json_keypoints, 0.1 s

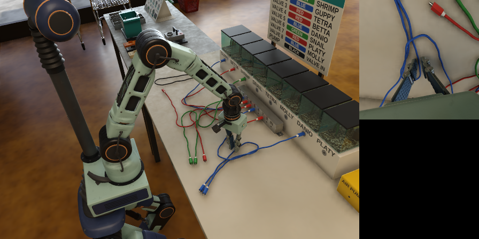R 491 8 30, 9 5 -99, -50 87 0, 15. Base. Camera 75 -794 929, 18 75 -63, 94 -32 -10
{"arm": {"points": [480.3, 1.3, 149.4, 499.7, -7.5, 30.0, 482.3, 22.9, 30.1]}, "base": [0.0, 0.0, 0.000]}

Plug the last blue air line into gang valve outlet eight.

{"arm": {"points": [480.3, 1.3, 144.6, 499.8, -7.5, 25.2, 482.3, 22.8, 25.3]}}
